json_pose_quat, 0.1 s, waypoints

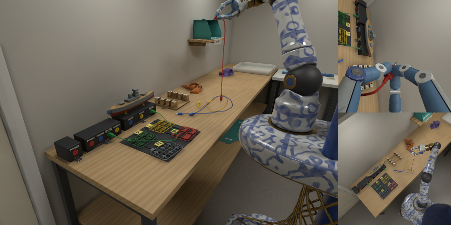R 494 -283 525, 69 62 -38, 72 -52 45, 4, tips 0 -13 146, 2 1 145, -12 8 146. Base. Camera 51 842 514, 50 -76 -41, -84 -55 0
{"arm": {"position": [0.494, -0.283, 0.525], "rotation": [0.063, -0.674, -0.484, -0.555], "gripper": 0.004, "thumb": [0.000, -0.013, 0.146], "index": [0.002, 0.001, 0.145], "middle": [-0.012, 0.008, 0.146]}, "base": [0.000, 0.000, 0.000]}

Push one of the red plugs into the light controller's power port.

{"arm": {"gripper": 0.000, "thumb": [0.000, -0.005, 0.142], "index": [-0.006, -0.004, 0.140], "middle": [-0.002, 0.002, 0.141]}}
